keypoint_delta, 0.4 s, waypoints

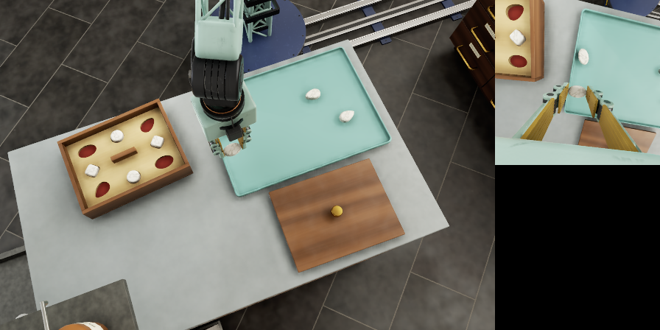R -59 981 398, 1 100 1, 92 -1 40, 48. Camera 1083, -2 94 33, 100 2 0

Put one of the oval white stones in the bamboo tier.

R336487484504499497493501497
